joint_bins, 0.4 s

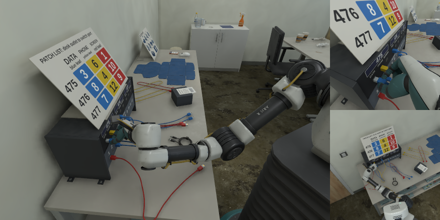R joints 43 9 67 -46 -85 118, 614 -457 180, 59 -33 -74, -42 -90 7, 2, tips 18 35 124, 16 59 125, 7 45 62, -10 43 56, -22 42 51. Torso joints 376. Base. Camera 672 86 683, -37 -72 -58, -89 46 0

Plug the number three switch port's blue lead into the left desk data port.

130 129 123 129 130 129 1 128 132 126 129 124 126 128 128 128 128 128 128 128 128 128 128 128 128 128
